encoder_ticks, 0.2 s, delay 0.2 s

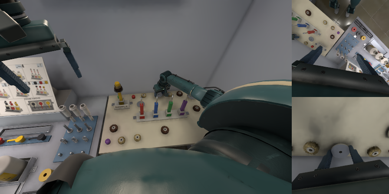R joints 35 43 -36 63 50 -67 13, 543 -433 25, 25 -3 -97, 14 99 0, 53. L joints 118 22 -91 94 -63 98 -107, 414 49 448, 0 0 -100, 0 100 0, 110. Torso joints 494. Base. Head -31 47. Camera 97 -42 621, 58 -35 -73, -52 -85 0
2442,2538,1639,2765,2613,1287,2195,53,3394,2300,1010,3112,1330,3158,830,110,494,0,0,2048,1691,2584

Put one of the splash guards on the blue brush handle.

2461,2623,1652,2919,2684,1178,2156,41,3393,2300,1009,3114,1329,3157,830,110,495,0,0,2048,1691,2584
